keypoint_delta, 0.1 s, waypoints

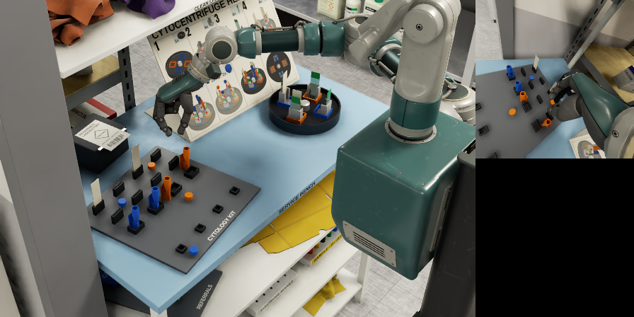R -148 963 1264, -3 97 -23, -100 -4 -6, 11, tips 15 34 125, 24 60 125, 6 60 125, -10 40 66, -22 39 60. Base. Camera 1113, 0 64 77, 100 0 0

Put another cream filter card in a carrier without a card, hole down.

R457501469485499489495499499t500501500m500500500r500501499l501500499 B500499500
